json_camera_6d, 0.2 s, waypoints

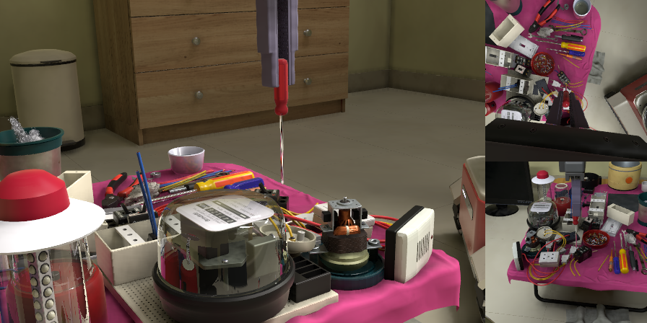R 47 -112 768, 4 96 28, 83 -18 53, 15. Camera 307, -3 -96 -27
{"arm": {"position": [0.047, -0.112, 0.768], "rotation": [-0.563, -0.208, 0.800, 0.826, -0.184, 0.533], "gripper": 0.015}}

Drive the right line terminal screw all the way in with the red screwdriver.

{"arm": {"position": [0.047, -0.112, 0.767], "rotation": [-0.864, -0.110, 0.492, 0.503, -0.259, 0.825], "gripper": 0.006}}
